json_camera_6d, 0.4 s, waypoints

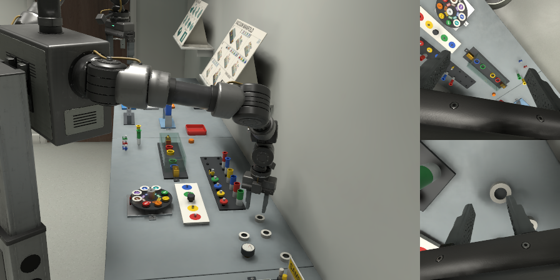R 161 234 1428, -7 92 39, 94 19 -29, 47. L -310 -286 1409, -7 92 39, -71 -32 63, 110. Base. Camera 808, 7 -92 -39
{"right": {"position": [0.161, 0.234, 1.428], "rotation": [0.339, -0.348, 0.874, 0.938, 0.195, -0.286], "gripper": 0.047}, "left": {"position": [-0.310, -0.286, 1.409], "rotation": [-0.705, 0.228, -0.672, -0.706, -0.321, 0.632], "gripper": 0.110}, "base": [0.000, 0.000, 0.000]}

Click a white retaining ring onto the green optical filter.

{"right": {"position": [0.177, 0.248, 1.430], "rotation": [0.320, -0.353, 0.879, 0.945, 0.185, -0.269], "gripper": 0.047}, "left": {"position": [-0.310, -0.286, 1.409], "rotation": [-0.705, 0.228, -0.672, -0.706, -0.320, 0.632], "gripper": 0.110}, "base": [0.000, 0.000, 0.000]}
